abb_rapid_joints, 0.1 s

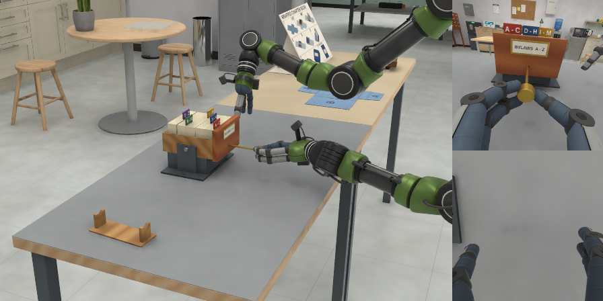R joints 31 39 68 42 -112 82, 632 -465 72, 8 -2 -100, -18 -98 0, 126, tips 0 -79 143, 12 78 145, -12 77 145. L joints -41 1 93 57 -22 39, 559 -175 73, 93 -33 -18, -33 -94 0, 13, tips 0 15 145, 12 -17 146, -12 -13 146. Torso joints 558. Base. Camera 537 1353 691, 7 -92 -37, -100 -8 0
T_ROB_R: MoveAbsJ [30.8,39.1,67.8,42.3,-112.4,82.4], vmax, fine, tool0;
T_ROB_R: g_MoveTo 126.1;
T_ROB_R: Set_thumb [0.0,-78.5,143.3];
T_ROB_R: Set_index [11.5,77.9,144.9];
T_ROB_R: Set_middle [-11.5,77.5,144.6];
T_ROB_L: MoveAbsJ [-41.0,1.1,93.3,57.3,-22.5,38.6], vmax, fine, tool0;
T_ROB_L: g_MoveTo 13.4;
T_ROB_L: Set_thumb [0.0,15.5,144.5];
T_ROB_L: Set_index [11.5,-17.4,145.9];
T_ROB_L: Set_middle [-11.5,-12.8,145.7];
Set_torso [558.5];
Set_base [0.0,0.0,0.0];

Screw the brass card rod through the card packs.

T_ROB_R: Set_thumb [0.0,-79.1,143.2];
T_ROB_R: Set_index [11.5,78.6,144.5];
T_ROB_R: Set_middle [-11.5,77.7,144.4];
T_ROB_L: MoveAbsJ [-39.3,6.0,87.5,61.1,-23.6,34.6], vmax, fine, tool0;
T_ROB_L: g_MoveTo 0.0;
T_ROB_L: Set_thumb [0.0,1.5,138.5];
T_ROB_L: Set_index [11.5,-1.4,139.9];
T_ROB_L: Set_middle [-11.5,-2.8,141.7];
Set_base [-0.1,0.0,0.0];
